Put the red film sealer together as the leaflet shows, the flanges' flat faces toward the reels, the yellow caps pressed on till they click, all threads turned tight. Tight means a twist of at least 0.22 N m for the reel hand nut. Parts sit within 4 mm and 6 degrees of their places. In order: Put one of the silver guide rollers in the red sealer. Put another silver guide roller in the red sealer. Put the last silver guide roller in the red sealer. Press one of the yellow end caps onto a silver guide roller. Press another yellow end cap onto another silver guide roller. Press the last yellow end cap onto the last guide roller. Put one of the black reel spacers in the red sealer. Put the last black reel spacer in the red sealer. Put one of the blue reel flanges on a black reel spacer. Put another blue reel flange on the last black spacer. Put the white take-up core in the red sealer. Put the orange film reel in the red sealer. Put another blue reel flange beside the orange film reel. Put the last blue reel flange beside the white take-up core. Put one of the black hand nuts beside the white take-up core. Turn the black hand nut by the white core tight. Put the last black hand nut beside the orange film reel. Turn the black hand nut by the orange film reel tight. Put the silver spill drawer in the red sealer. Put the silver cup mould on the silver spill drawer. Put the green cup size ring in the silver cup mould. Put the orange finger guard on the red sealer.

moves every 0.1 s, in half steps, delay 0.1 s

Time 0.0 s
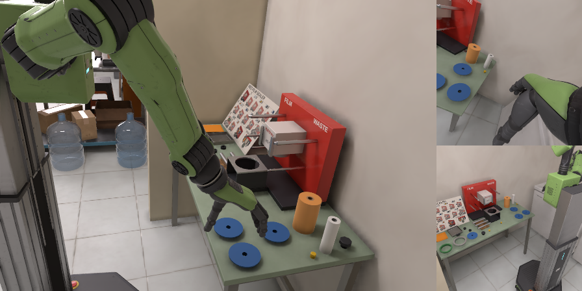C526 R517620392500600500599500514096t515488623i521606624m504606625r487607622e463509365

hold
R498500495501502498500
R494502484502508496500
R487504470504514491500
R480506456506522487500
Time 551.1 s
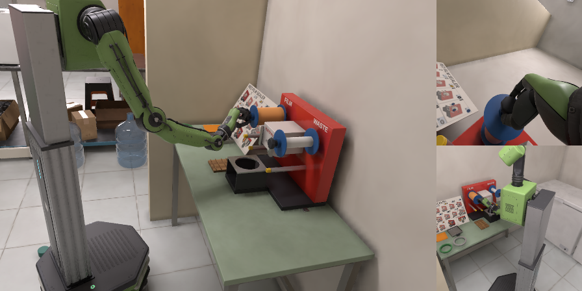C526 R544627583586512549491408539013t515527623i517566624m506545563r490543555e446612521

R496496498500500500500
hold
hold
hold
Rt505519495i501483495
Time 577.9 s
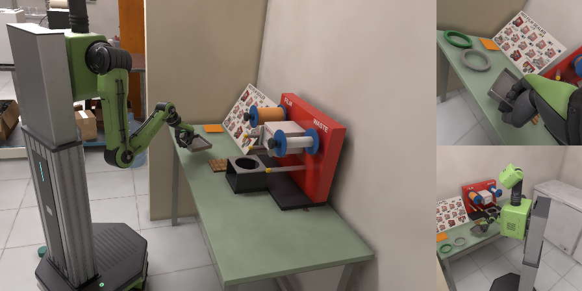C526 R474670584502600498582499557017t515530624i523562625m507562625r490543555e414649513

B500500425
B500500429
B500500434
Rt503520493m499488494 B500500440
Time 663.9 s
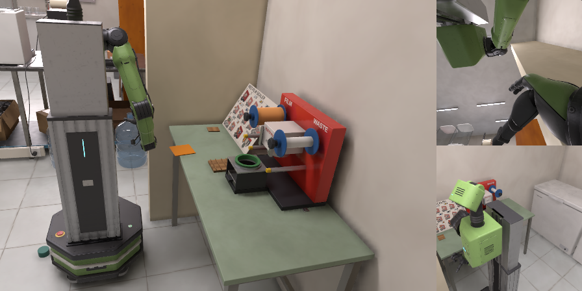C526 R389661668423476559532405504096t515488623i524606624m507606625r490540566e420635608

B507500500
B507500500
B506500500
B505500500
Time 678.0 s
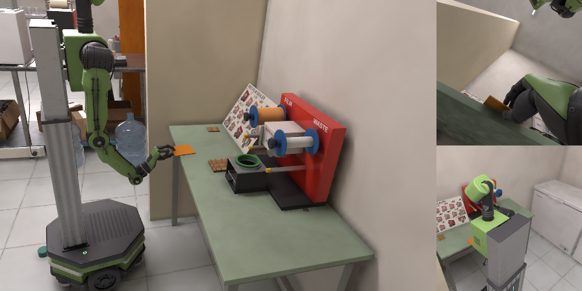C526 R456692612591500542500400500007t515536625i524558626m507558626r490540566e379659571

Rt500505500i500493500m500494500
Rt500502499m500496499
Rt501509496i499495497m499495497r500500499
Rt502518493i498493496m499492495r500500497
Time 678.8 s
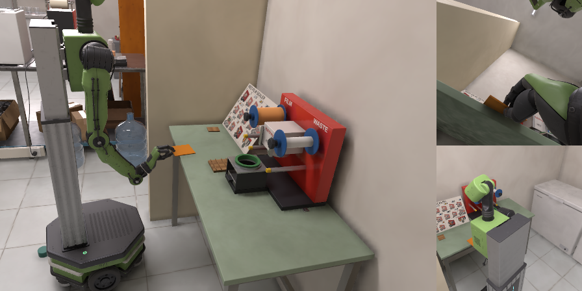C526 R456692612591500542500400500000t515540624i523555625m506555625r490540562e379659571

Rr500501497
hold
hold
R502488501i497489495r500501497
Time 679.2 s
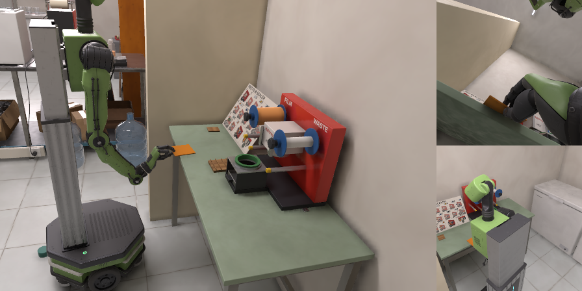C526 R456692612591500542500400500000t515540624i524554626m506554625r490541559e379659571

R504474500
R515460500497500503500
R534448502495498506500
R568444509491494511500
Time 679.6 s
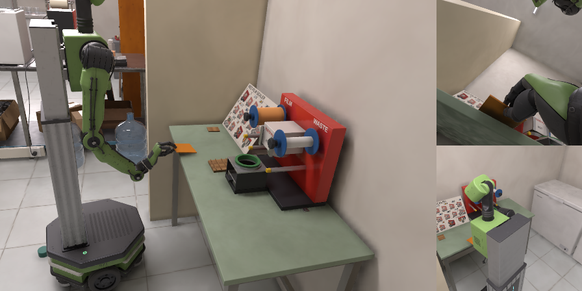C526 R460684612591503542502400502000t515540624i524554626m506554626r490542556e372658566

R599446514486494516500
R616450520482494520500
R622452522480496524500
R619452523480500526500
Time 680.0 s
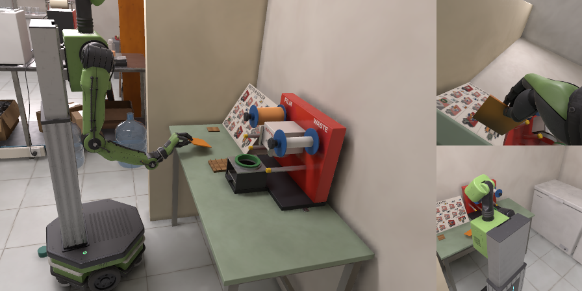C526 R484674616587522545517402514000t515540624i524554626m506555626r490542556e380658561

R615450523478504525500
R611450522478506525500
R605450519479508528500
R600448517478510530500
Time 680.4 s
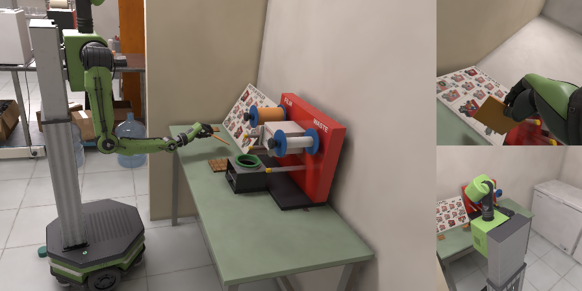C526 R508664619582545536536411528000t515540624i524554626m506555626r490542556e396658561

R592446515478512530500
R584440514480514530500
R576438512480514530500
R563434511482512531500
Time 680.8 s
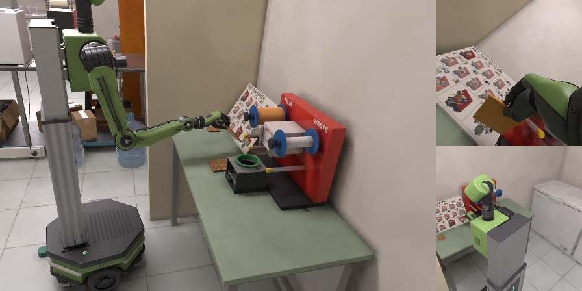C526 R526653621572567520558427536000t515540624i524554626m506555626r490542556e414654569

R551432514483510534500
R536424518482508536500
R522420523482504536500t502520492i497488495m499488494r500501500
R506412531481500537500
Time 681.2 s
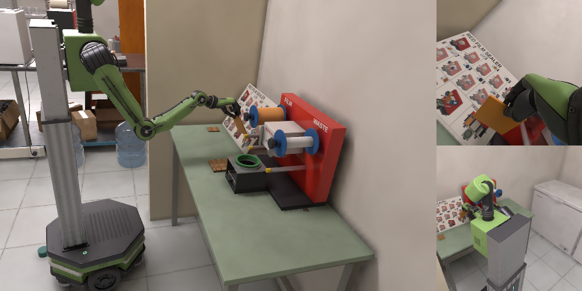C526 R533637625553585506576450540000t515540624i524554626m507554626r490543556e433644581

R490406537482496540500
R471400544481490537500
R458396549482484536500
R454408543485482528500
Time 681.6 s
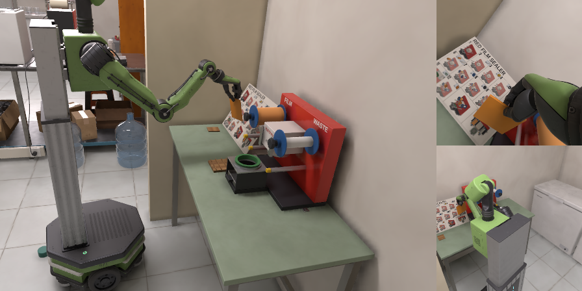C526 R527617634527596496583478551000t515540624i524554626m507554626r490543556e449625598

R458428534488484521500
R477462518492490512500
R493486506
hold
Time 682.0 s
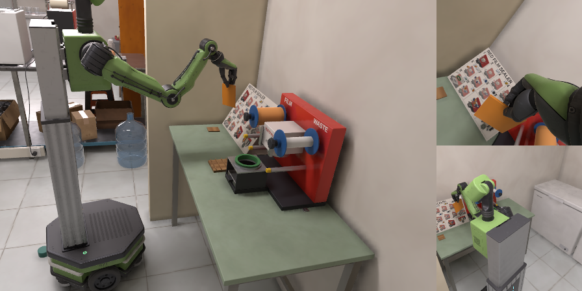C526 R521607638518598492580490559000t515540624i523554626m507554626r490543556e453616604

hold
R499500502
hold
R499500502
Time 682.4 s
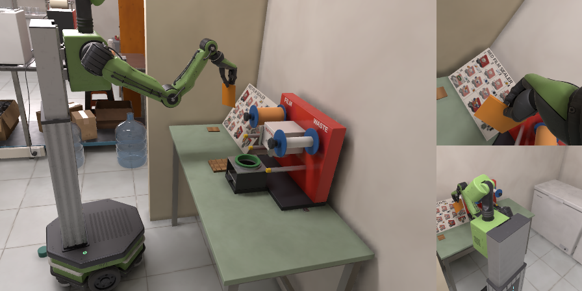C526 R521607638518598493580490559000t515540624i523554626m507554626r490543556e453616604

hold
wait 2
R500492500e502492501
R500478500e502478501
R500462500e502462501
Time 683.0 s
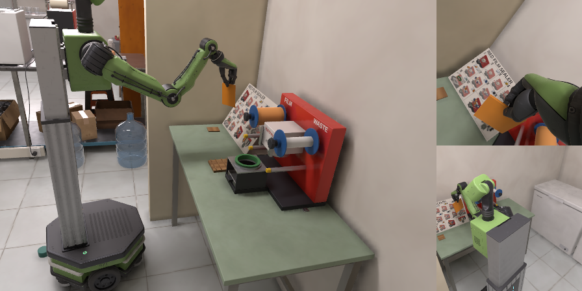C526 R522605639518598493580490559000t515540624i523554626m507554626r490543556e453614604

R500452500e502452501
R498446499e504450502
R498452499e502454501
R500458500e500456500
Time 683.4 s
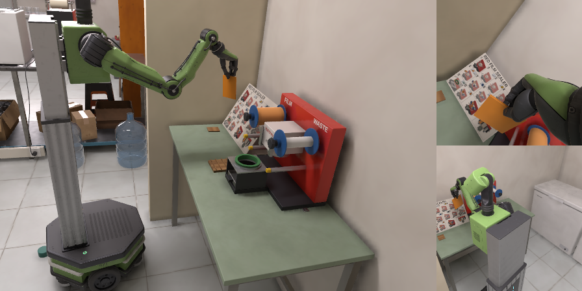C526 R521594639518598493580490559000t515540624i523554626m507554626r490543556e453604605

R499458502e500456500
R499456502e502456501
R500460500e500460500
R500460500e500460500
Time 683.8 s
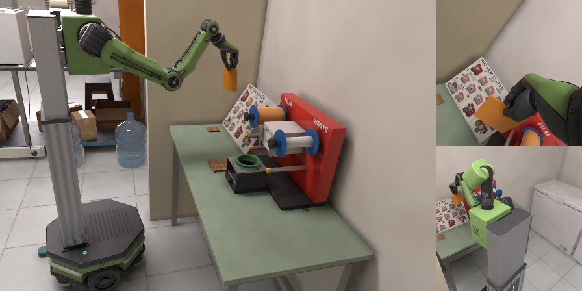C526 R521585639518598493580490559000t515540624i523554626m507554626r490543556e453594605

R500466500e498462499
R500478500e496474498
hold
hold
